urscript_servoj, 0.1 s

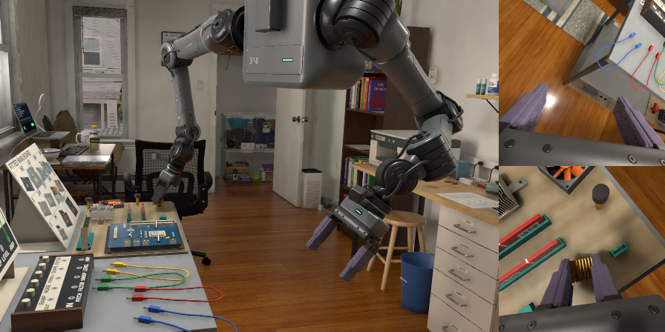R joints 18 85 -119 90 31 -25 -46, 81 -661 60, 31 -35 -88, -74 -67 0, 29. L joints -54 4 38 129 -62 -23 -137, 191 330 171, 53 -28 -80, -8 -96 28, 94. Torso joints 612. Camera 858 932 517, -60 -78 -18, -80 60 3
servoj([0.3200, 1.4875, -2.0820, 1.5657, 0.5330, -0.4388, -0.7997]) # right
rq_move(177) # right
servoj([-0.9349, 0.0611, 0.6686, 2.2465, -1.0800, -0.3959, -2.3946]) # left
rq_move(0) # left
set_torso([0.612])

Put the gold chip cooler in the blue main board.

servoj([0.3731, 1.5589, -2.0311, 1.7168, 0.4741, -0.4725, -0.9377]) # right
rq_move(255) # right
